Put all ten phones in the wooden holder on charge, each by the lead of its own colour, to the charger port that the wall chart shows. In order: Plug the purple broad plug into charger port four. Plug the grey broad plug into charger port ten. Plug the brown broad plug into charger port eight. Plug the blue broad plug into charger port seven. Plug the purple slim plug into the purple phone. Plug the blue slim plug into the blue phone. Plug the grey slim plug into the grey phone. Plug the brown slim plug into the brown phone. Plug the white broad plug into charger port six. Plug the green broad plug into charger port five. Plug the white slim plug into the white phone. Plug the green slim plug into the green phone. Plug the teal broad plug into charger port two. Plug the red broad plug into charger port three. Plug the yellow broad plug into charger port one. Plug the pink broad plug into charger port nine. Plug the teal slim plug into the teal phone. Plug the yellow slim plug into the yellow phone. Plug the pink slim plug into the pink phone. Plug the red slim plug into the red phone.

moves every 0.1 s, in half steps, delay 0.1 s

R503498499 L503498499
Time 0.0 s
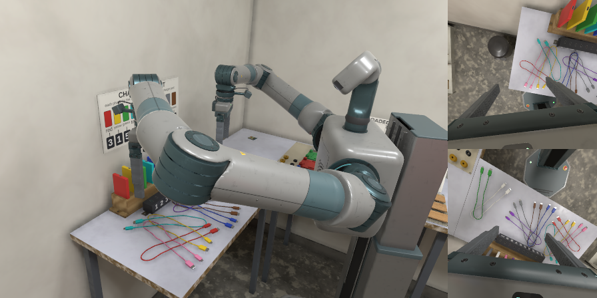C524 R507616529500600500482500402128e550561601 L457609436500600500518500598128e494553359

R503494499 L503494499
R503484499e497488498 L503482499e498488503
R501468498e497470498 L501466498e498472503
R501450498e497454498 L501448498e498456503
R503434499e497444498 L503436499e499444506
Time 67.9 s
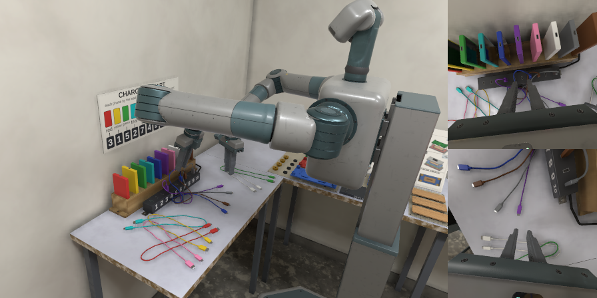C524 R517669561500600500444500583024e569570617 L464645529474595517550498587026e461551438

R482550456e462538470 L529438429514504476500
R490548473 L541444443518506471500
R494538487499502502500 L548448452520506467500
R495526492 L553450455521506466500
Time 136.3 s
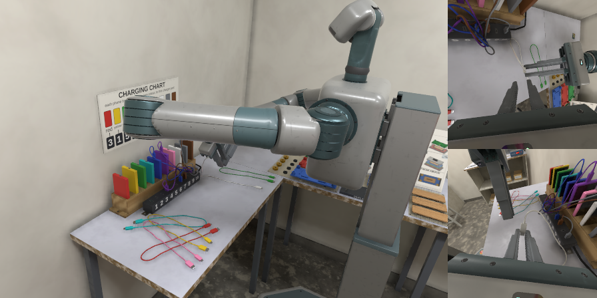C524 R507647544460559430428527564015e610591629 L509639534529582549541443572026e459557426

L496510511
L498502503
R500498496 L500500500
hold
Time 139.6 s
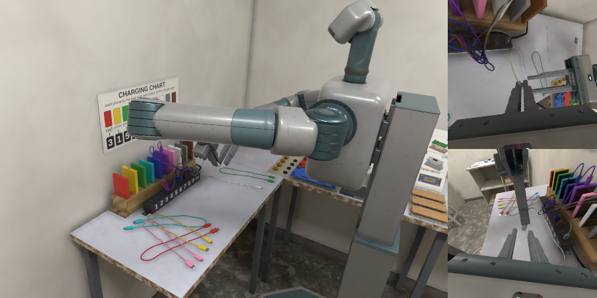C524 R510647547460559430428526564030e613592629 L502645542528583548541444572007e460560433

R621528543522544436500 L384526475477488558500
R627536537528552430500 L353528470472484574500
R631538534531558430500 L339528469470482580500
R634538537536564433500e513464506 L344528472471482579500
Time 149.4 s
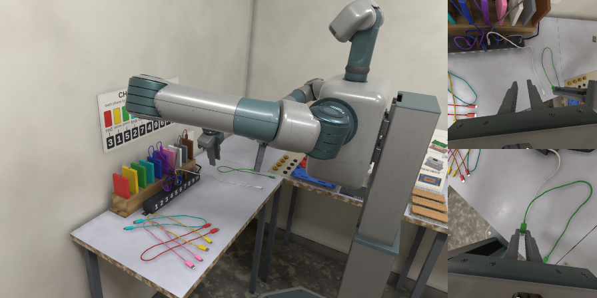C524 R543659558479591463486535593015e623578633 L503636530514590541546458578026e460547429

R356440456467436571500 L557490506517504475500e494532471
R358442457469442575500 L542496511515504479500
R360444458473448575500e456562483 L528506519512504484500
R374456457478458568500e454584475 L510518530
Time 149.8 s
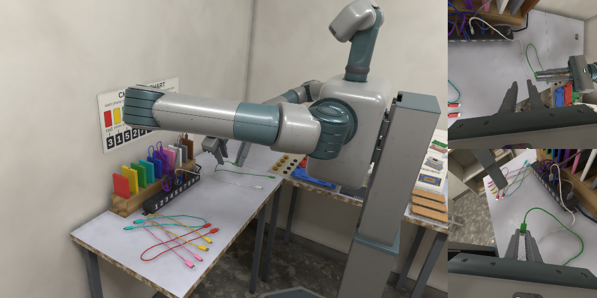C524 R521650551466571439443536574015e617583632 L511635532526584548542446573026e460552426

R397474457483468555500e455588470 L494528536
R430490460489482538500 L489528533502500497500
R460502469 L489524526
R482504480 L493514515
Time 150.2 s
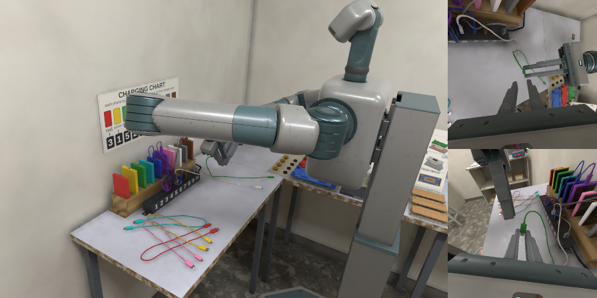C524 R508647546460558429427526563015e612592629 L510639537528583549541444572026e460556429

R494502487 L496506507
hold
hold
R501498498500498500500
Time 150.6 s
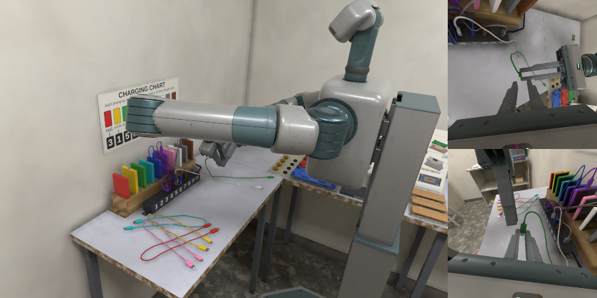C524 R506648544458556429426524562015e610595627 L509640538528582549541443572026e460557431

R501498498
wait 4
L502500497
L502502497
hold
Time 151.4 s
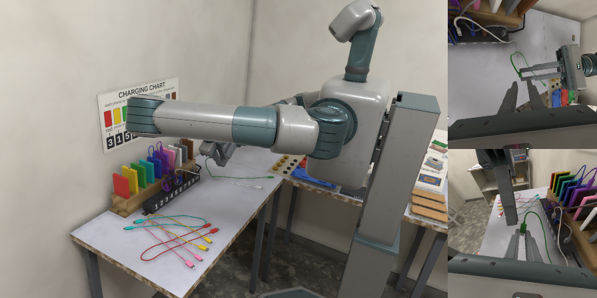C524 R506648544459556428425524562015e610595627 L509640538528582549541443572026e460557431

hold
hold
L499502502
L494504506
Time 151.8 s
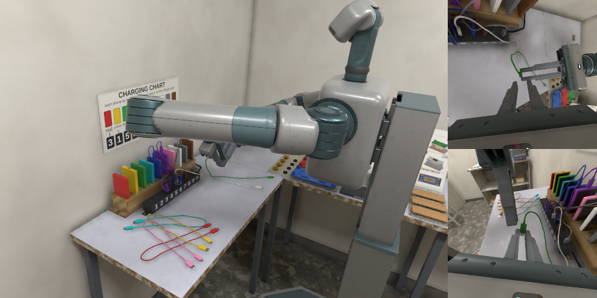C524 R506648544459556428425524562015e610595627 L509641538528582549541443572026e460558431

L489510514
L484512519
L482514522
L481514519
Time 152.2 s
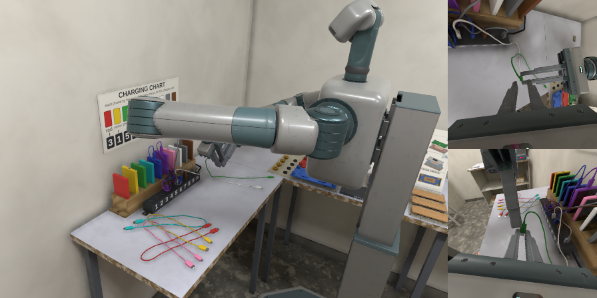C524 R506648544459556428425524562015e610595627 L506643541528583549541443572026e460559433

L486510515
L492506509
hold
hold
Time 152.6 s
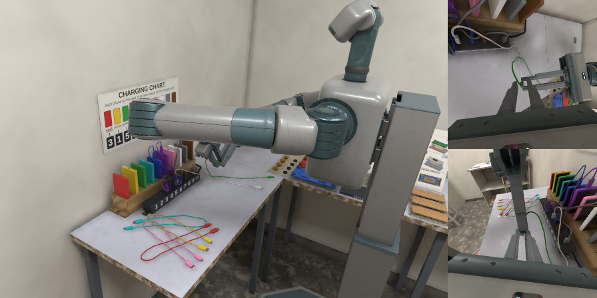C524 R506648544459556428425524562015e610595627 L504644543528582549541443572026e460560434

hold
L501498498500500500474
hold
hold
L501498498
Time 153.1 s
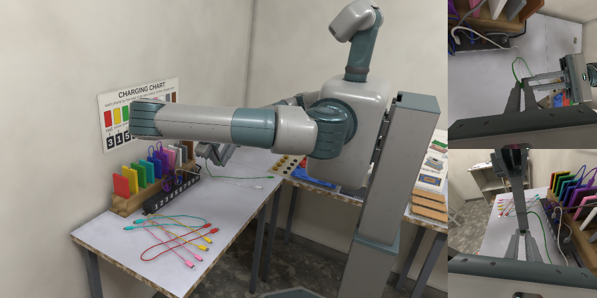C524 R506648544459556428425524562015e610595627 L504645544528583549541444572007e460561434

hold
hold
R500500496500500500515
hold
hold
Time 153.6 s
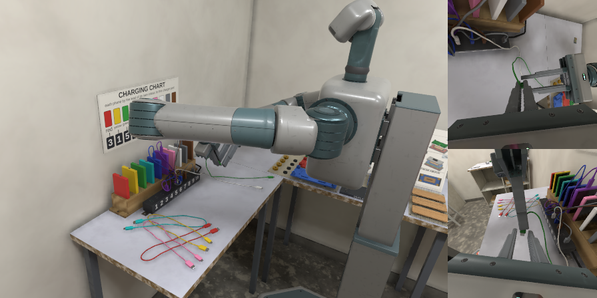C524 R506648544459556428425524562030e610595627 L504644544528583549541444572007e460561434

R501498498
R507494504
R517488518501502498500
R535488531503506490500 L496500495500500504500
R557490541508512479500 L486502492498498508500
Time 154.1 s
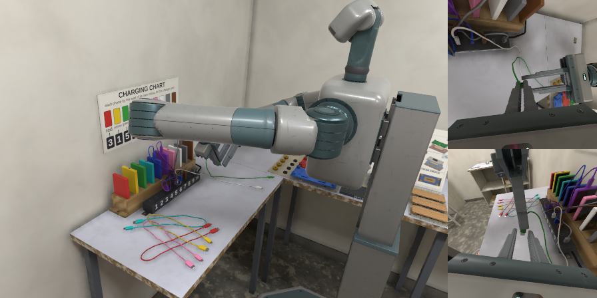C524 R507648545459556428426525562030e611595628 L504645544528582549541443572007e460561434

R576500536516518465500e535434523 L461506483493496519500
R586514524522528452500e517424522 L430512472488492532500
R590526510527536444500e497430517 L401518464484490546500
R592534502529542440500e480446509 L376524454479488558500
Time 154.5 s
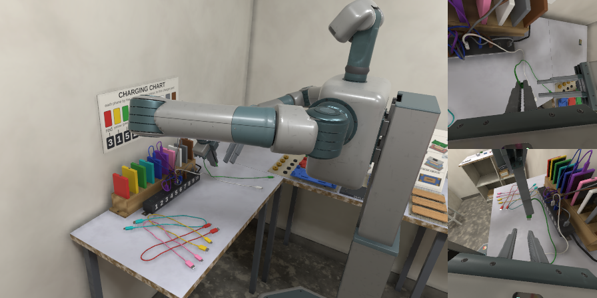C524 R519648551463569438438532572030e617583632 L497646541518587546545451575007e460556435

R592534499533546441500 L359524450476486563500
R596536499538552441500 L352524448476486567500e507462535
R599536501542558441512 L350524447475484569500
R604538502546564443500 L365526454479486562500
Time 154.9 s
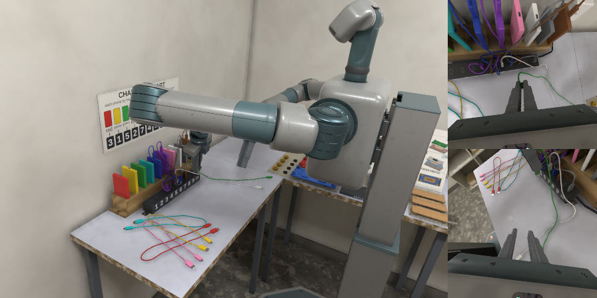C524 R532653551474586456465534587030e614579632 L479650535490593536551473582007e460551437

R607536501550566448500 L391534465482488550500
R600538500547562456500 L424540480488494532500
R589542500543552467500 L454542491494496517500
R568546499532536477500 L476534497
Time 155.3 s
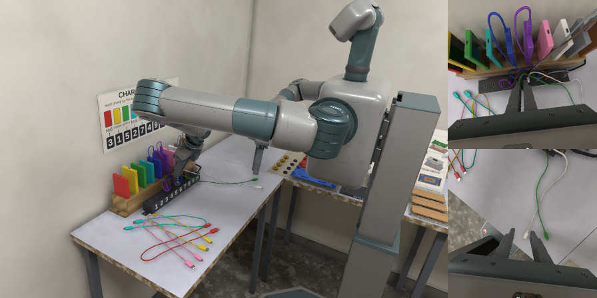C524 R548659551491599485505515599042e602580630 L460655529462589525550497586007e461551443

R544546496 L490522501
R525536497509510493500 L497512501
R513524498
L501502498
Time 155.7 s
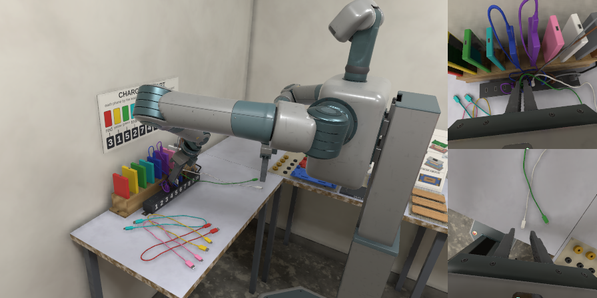C524 R556666551499600500522500598042e595587626 L457660529459588524550499587007e461555444

hold
R502500497
hold
hold
L500500507
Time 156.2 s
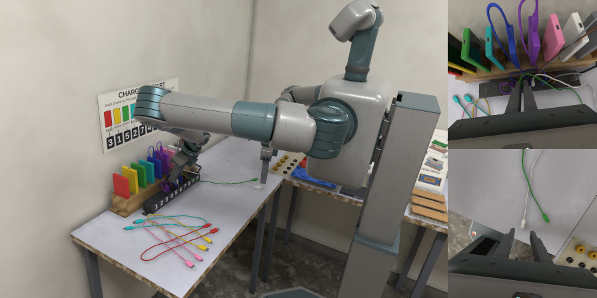C524 R557668551500600500523500597042e595588626 L457660529459588524550499587007e461555444

L502504515
L501508517
L501512510
L501514503
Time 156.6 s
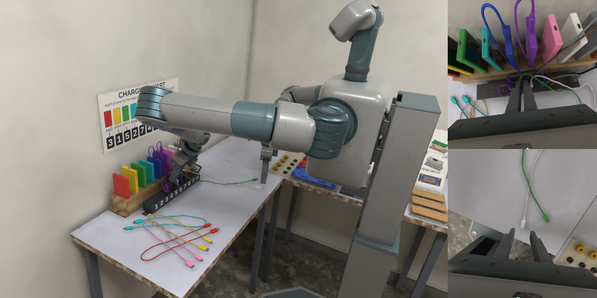C524 R557668551500600500523500597042e595588626 L457661531459588524550500587007e462556447

L501512498
L501510498
hold
L501502494
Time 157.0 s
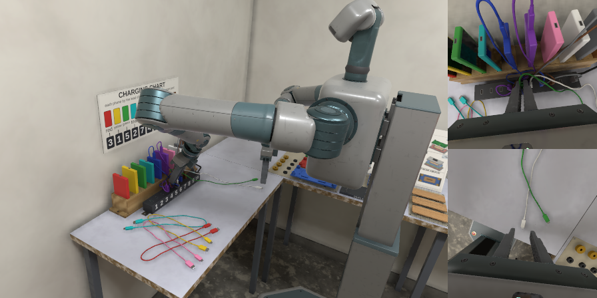C524 R557668551500600500523500597042e595588626 L457663531459588524550499587007e462558447

L501502491
L500500488
L499500486
L499500486
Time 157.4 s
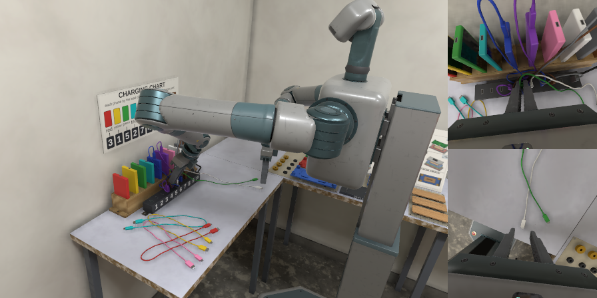C524 R557668551500600500523500597042e595588626 L456663530459588524550499587007e462558446

L499500486
L501500487
L500502488
L500502493
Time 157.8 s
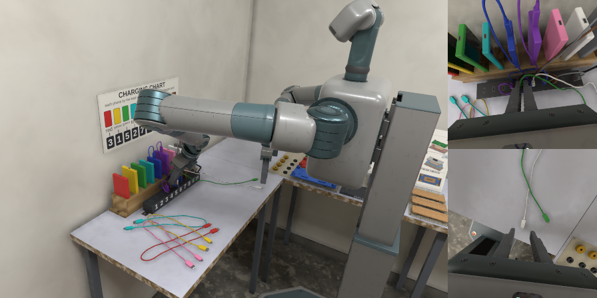C524 R557668551500600500523500597042e595588626 L456663529459588525550499587007e461558445

L499502497
L500502500
hold
L500504500
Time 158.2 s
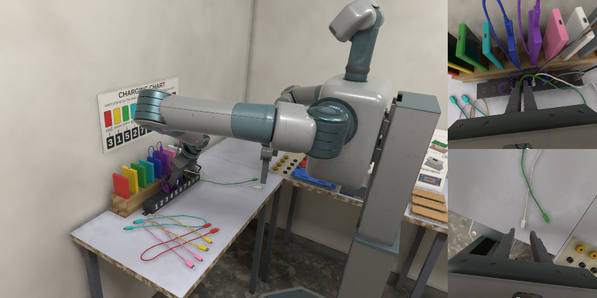C524 R557668551500600500523500597042e595588626 L456663529459588525550499587007e461558444

L501508498
hold
L504508498
L504508493
